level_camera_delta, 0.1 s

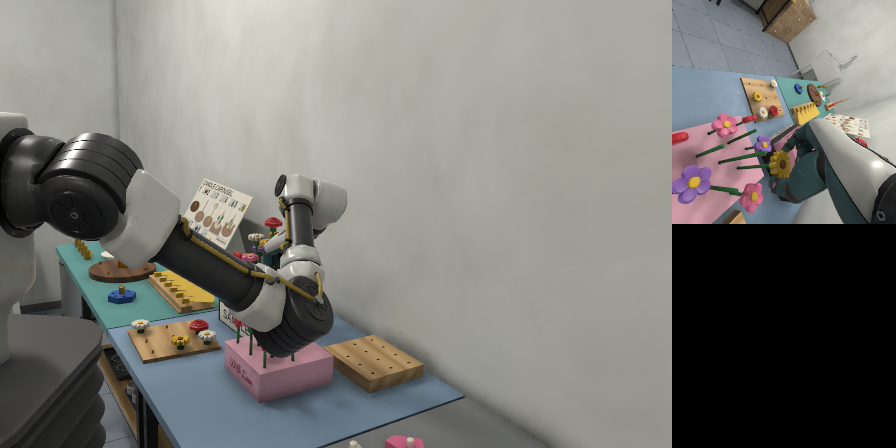R -88 389 1145, 11 97 23, -90 0 44, 22, tips 15 21 125, 15 71 126, 7 45 64, -10 41 58, -22 41 53. Base. Camera 587, 1 22 98, 100 -5 0

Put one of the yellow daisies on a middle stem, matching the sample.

R500503500500500500485t500507498i501492499m500500500r500499501l500500500 B500500500
